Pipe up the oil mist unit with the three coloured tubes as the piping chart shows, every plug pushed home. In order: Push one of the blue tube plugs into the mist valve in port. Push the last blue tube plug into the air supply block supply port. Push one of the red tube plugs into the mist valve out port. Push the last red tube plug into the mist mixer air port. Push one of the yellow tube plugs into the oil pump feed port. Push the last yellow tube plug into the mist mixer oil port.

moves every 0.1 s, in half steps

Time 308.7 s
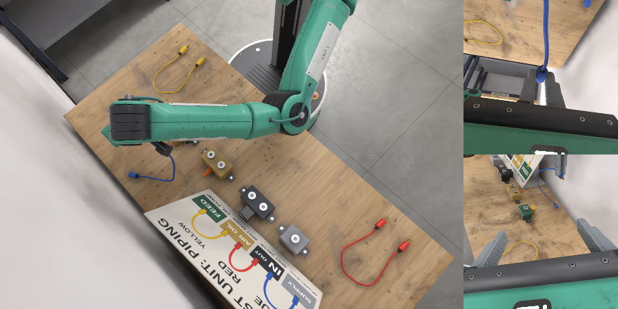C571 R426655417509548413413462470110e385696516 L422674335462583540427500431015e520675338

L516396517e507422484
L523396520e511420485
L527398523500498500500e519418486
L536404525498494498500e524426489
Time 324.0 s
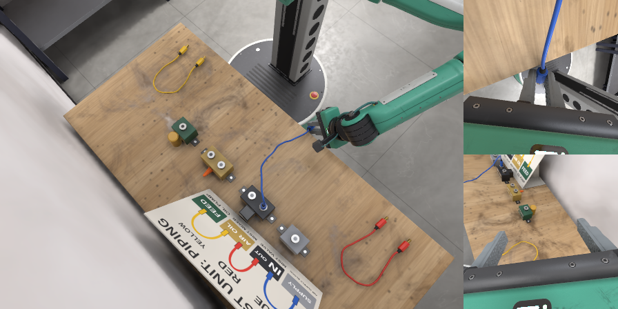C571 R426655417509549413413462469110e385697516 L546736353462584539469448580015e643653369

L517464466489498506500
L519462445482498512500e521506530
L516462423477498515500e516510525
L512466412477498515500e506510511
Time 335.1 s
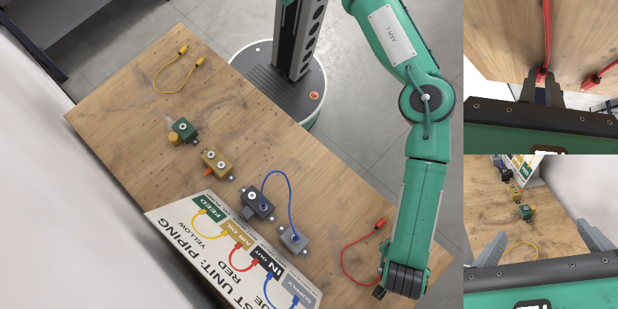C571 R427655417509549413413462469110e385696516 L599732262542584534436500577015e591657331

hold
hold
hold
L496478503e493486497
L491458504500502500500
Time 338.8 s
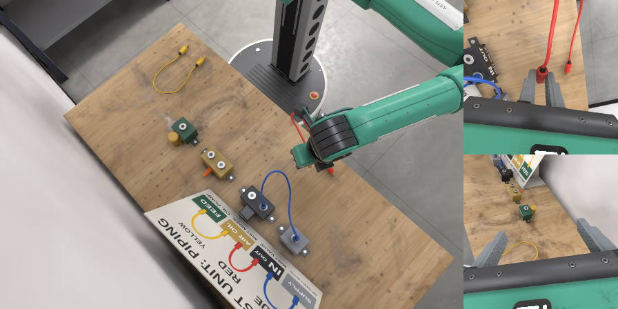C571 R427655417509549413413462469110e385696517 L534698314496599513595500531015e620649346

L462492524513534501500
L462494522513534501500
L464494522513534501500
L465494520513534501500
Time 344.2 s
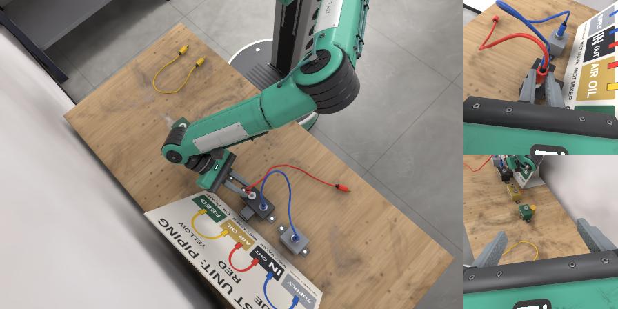C571 R426655417509548413413462470110e385696516 L495709297574553459452500412015e535632333

L516516501
L516518501
L510516500500500498500
L504514501
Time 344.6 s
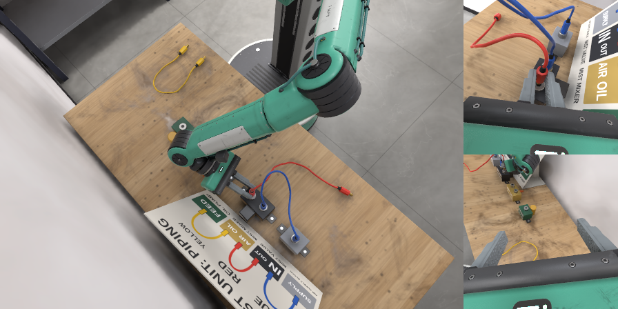C571 R426655417509548413413462470110e385696516 L498713297574552459451501413015e535634332

L502510502
L502510502
L502512502
L500516502
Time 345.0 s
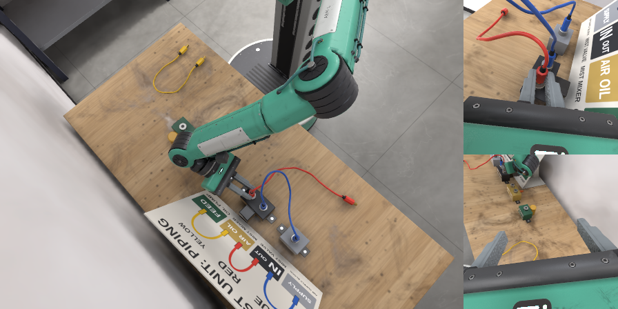C571 R426655417509548413413462470110e385696516 L498716296575552458451500413015e535636332

L503520504
L503518504
L503520504
L503520504
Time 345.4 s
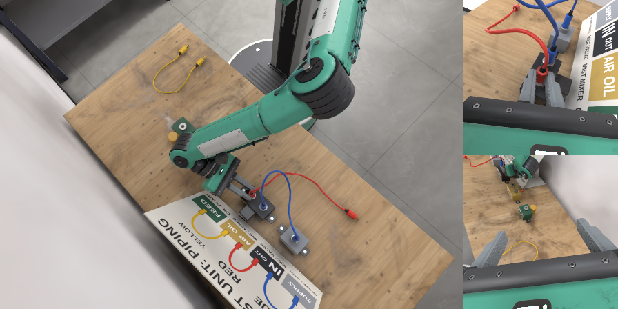C571 R426655418509548413413462470110e385696516 L498718296575551458451500413015e533637332

L503518504
L503514504
hold
L503508504
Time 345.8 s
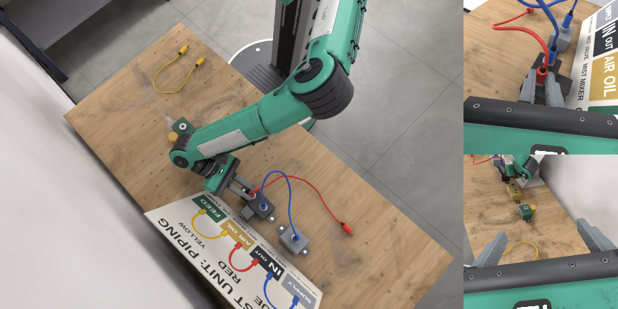C571 R426655418509548413413462470110e385696516 L498718296575550458451500413015e533638332

L503502504
L503500504
L503498504
L503496504
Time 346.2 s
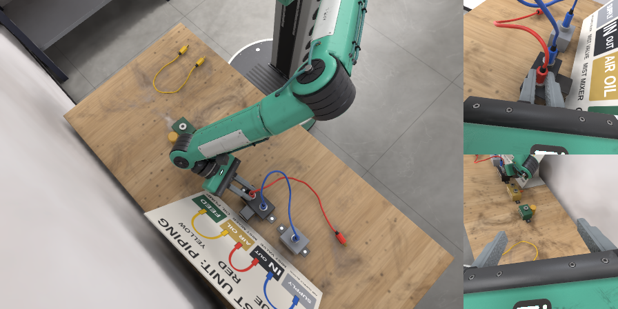C571 R426655417509549413413462470110e385696516 L498718296575552458451501413015e534637332

hold
hold
hold
hold
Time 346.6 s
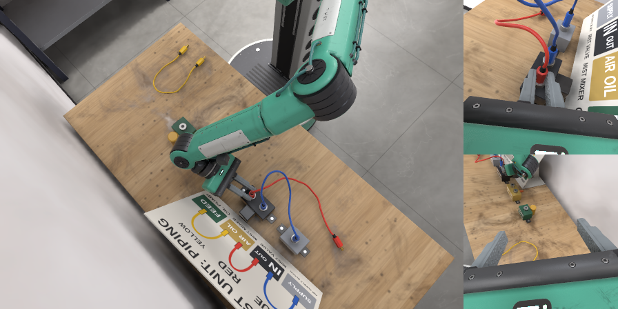C571 R426655417509549413413462470110e385696516 L498718296574552458451501413015e534637332

hold
hold
hold
hold
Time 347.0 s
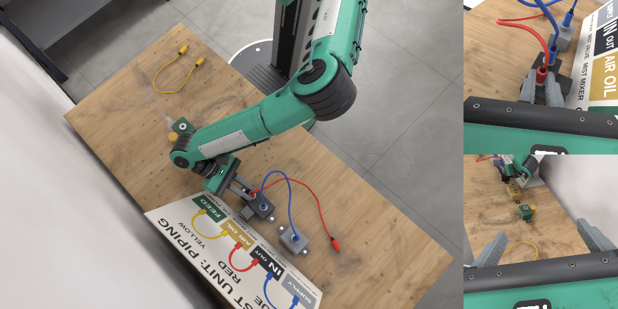C571 R426655417509549413413462470110e385696516 L498718296574552458451501413015e534637332

hold
hold
hold
hold
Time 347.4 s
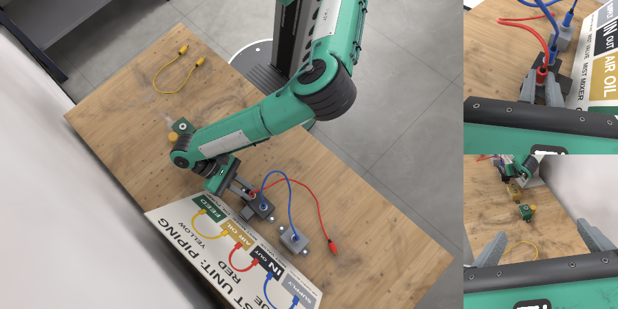C571 R426655417509549413413462469110e385696516 L498718296574552458451501413015e534637332

hold
hold
hold
hold
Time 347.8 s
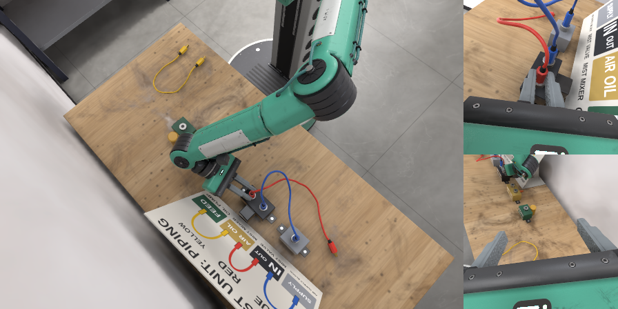C571 R426655417509549413413462469110e385696516 L498718296574552458451501413015e534637332

hold
L503496504500500500521
hold
hold
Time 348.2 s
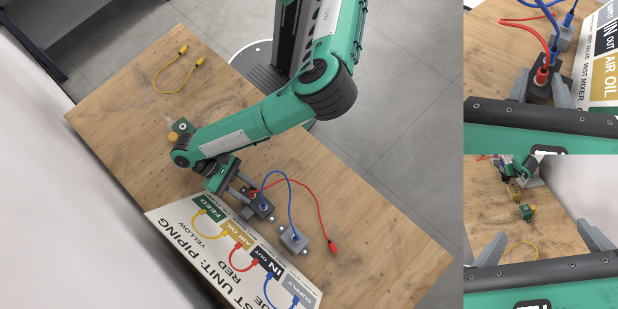C571 R426655417509548413413462470110e385696516 L498718297574553458451501413036e535637332

hold
L496494501
L484482503
L476464511500498500500
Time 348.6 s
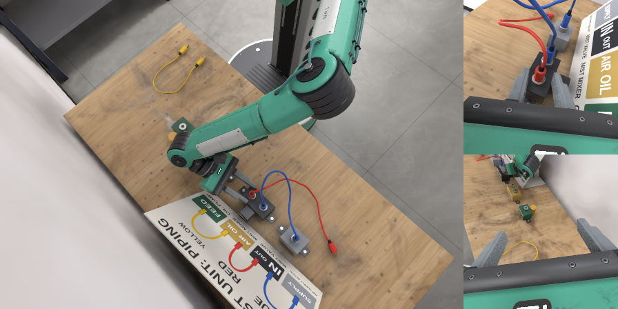C571 R426655417509549413413462469110e385696516 L496715297574552459451501413036e533636332

L477446527502494502500
L486440540503488505500
L503448542506478511500
L514460538509468514500
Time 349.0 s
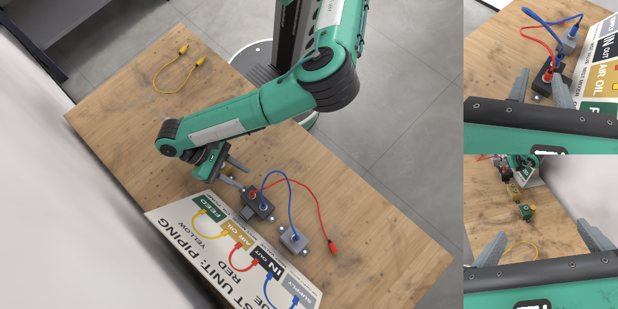C571 R426655417509548413413462470110e385696516 L493705304576557467459502409036e535631333

L521470532510464516500
L525474530508464517500
L529478529508464517500
L530478526506462517500
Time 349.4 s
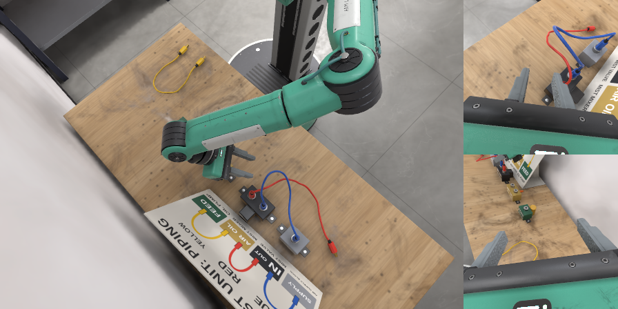C571 R426655417509548413413462469110e385696516 L499699311572569494488504401036e545630331

L532480526504462520500
L536482523504462520500e562496495
L539486520504460520500e567496498
L541486518500460520500
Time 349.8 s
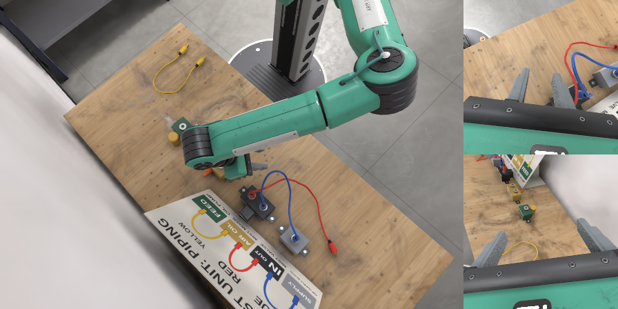C571 R426655417509548413413462469110e385696516 L506695315559579516517507402036e560629330

L544488515498460521500
L545490511498458521500
L546492507496458521500
L547496502494458522500
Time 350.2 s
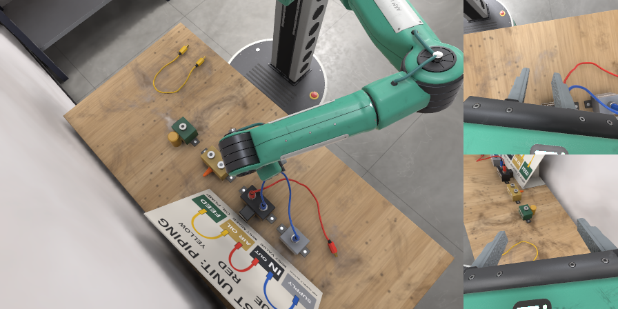C571 R427655417509548413413462469110e385696516 L516694317539587529545510411036e580631331

L548498496492456520500
L549500490490454521500
L548504484490454521500
L550508477488452519500
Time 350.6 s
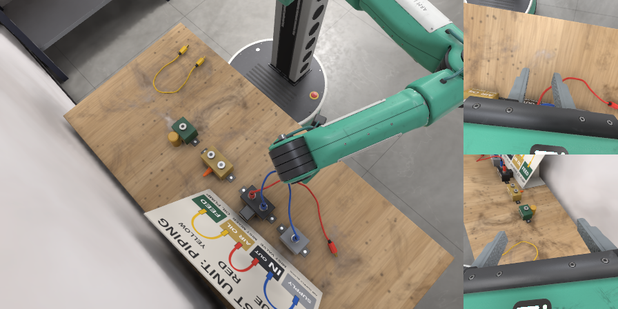C571 R427655417509548413413462469110e385696516 L527695314513594532572513432036e601638336

L549510469483450518500
L547512461481450518500
L546516456481450516500
L543520452479450515500
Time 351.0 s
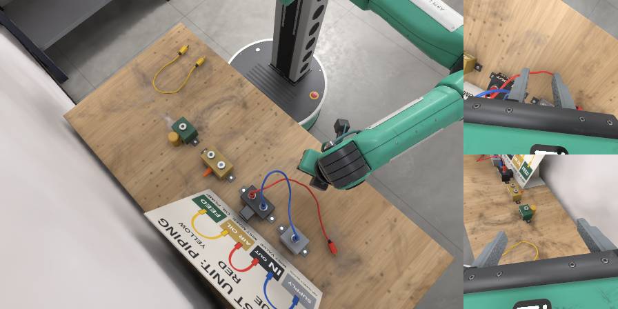C571 R427655417509549413413462469110e385696516 L537698304490598519591516462036e618648345

L540522447476448511500
L537522441475448509500
L534526438475446509500
L531528436475448505500
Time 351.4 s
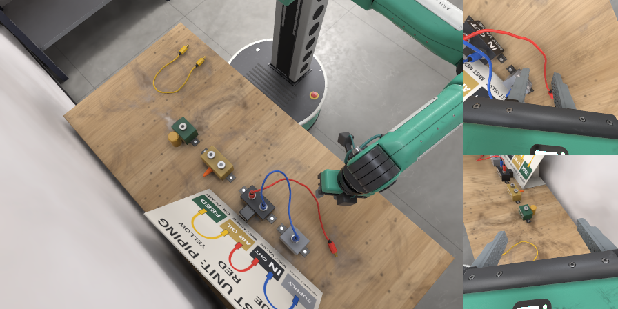C571 R427655417509549413413462469110e385696516 L544703292481598498598519493036e628655352

L528526437474448503500
L524526438474448501500
L518528441475448499500
L515530446477452497500
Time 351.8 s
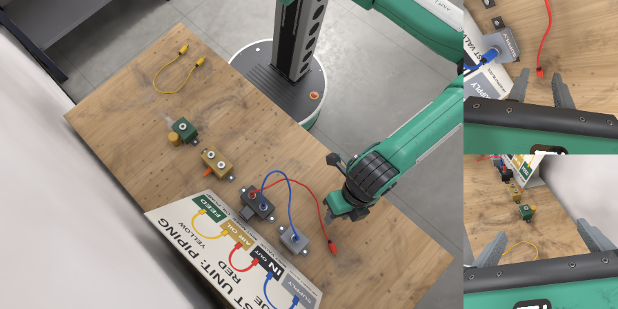C571 R427655417509549413413462469110e385696516 L550710278486595473593522528036e629656353

L512528450479460496500
L508526460483470495500
L504524471491482496500
L503518483496492499500
